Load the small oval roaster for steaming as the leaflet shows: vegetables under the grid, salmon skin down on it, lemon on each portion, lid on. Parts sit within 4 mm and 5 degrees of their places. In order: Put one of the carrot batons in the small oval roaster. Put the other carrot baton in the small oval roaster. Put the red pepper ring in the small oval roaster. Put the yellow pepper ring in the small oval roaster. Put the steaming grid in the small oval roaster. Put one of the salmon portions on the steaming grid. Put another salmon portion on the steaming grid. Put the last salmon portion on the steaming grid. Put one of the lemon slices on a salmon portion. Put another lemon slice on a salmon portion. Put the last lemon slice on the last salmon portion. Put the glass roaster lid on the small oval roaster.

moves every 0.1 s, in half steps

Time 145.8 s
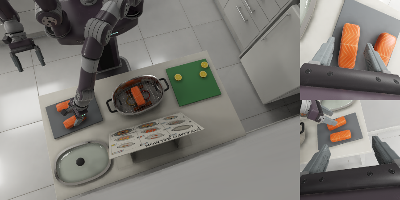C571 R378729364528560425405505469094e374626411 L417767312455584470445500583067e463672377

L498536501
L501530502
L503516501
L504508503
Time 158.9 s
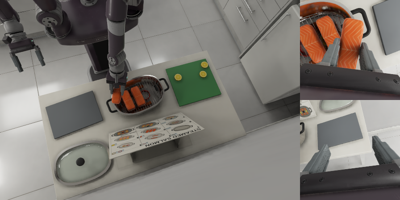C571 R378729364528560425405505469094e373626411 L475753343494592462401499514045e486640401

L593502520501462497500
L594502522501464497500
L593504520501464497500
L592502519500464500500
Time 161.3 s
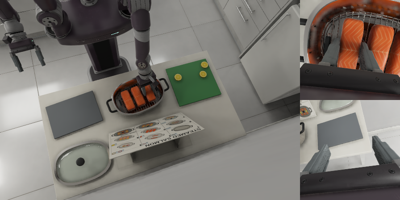C571 R378729364528560425405505469094e373626411 L518771351517592465409500458053e502656403

L501498502
hold
hold
hold
L501482502
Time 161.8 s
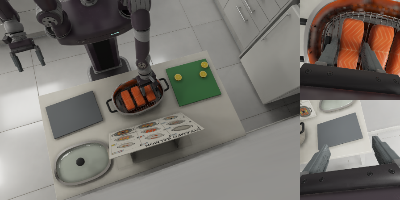C571 R378729364528560425405505469094e373626411 L518771351517592465409500458053e502656403

L501462502
L511442508
L526430516
L550444533501502502500
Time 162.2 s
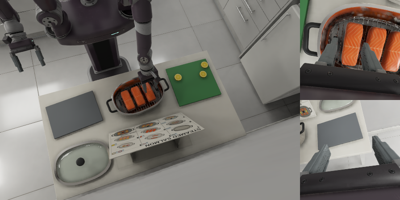C571 R378729364528560425405505469094e373626411 L521759353517592464409500458053e503645405

L573466548500502500509
L585484553500502500500
L589498556500502500500
L587510557
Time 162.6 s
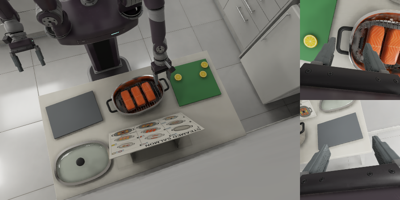C571 R378729365528560425405505469094e373626411 L538754364515592463408499460062e511643416

L584518556500502500500
L580532552
L573548548
L560556539501500497500
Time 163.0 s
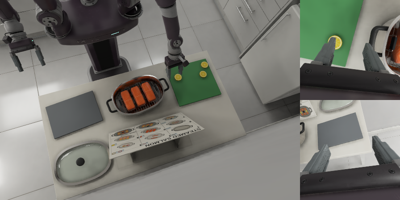C571 R378729365528560425405505469094e373626411 L556761375514592463408499461062e520651423

L545556531501502497500
L530544521e524540504
L518528513e521520498
L508514507
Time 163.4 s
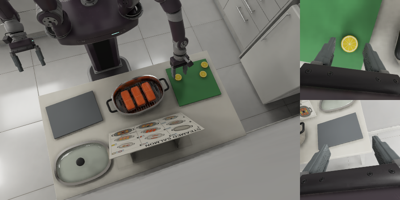C571 R378729365528560425405505469094e373626411 L564771379515592463407500462062e526660423

hold
hold
hold
hold
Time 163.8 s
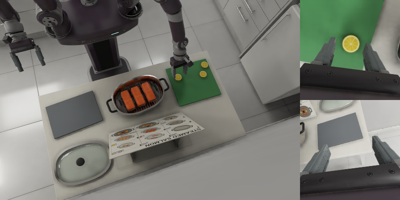C571 R378729365528560425405505469094e373626411 L564772380515592463407500462062e526660423

hold
L499500498
hold
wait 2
L501504493
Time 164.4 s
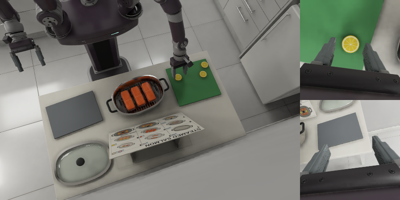C571 R378729365528560425405505469094e373626411 L564772379515592463407500462062e526660423

L500508487
L499516489
L499522494
L501518497
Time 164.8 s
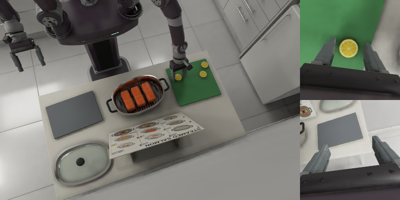C571 R378729364528560425405505469094e373626411 L564776377515592463407500462062e527664421

L502510499
L501506502
L499504503e502504499
Le502500499
